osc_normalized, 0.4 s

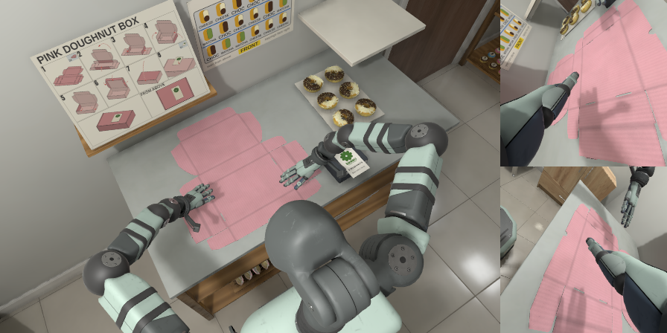R 455 -306 897, -4 -9 -100, 35 93 -9, 24, tips 51 85 63, 22 116 87, 3 127 87, -14 118 86. L 557 66 897, -2 4 -100, -57 82 4, 23, tips 47 -87 62, 22 -117 86, 3 -129 86, -15 -122 82. Base. Camera 28 95 1987, 46 -21 -86, -51 -86 -7

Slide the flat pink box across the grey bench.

[0.021, -0.024, -0.254, 0.000, 0.000, 0.000, 0.41, -0.030, 0.012, -0.005, 0.000, 0.000, 0.000, 0.000, 0.000, 0.000, 0.001, -0.018, 0.011, 0.012, -0.027, -0.256, 0.000, 0.000, 0.000, 0.39, -0.011, 0.000, -0.001, 0.000, 0.000, 0.000, 0.000, 0.000, 0.000, 0.000, 0.000, 0.000, 0.000, 0.000, 0.000]
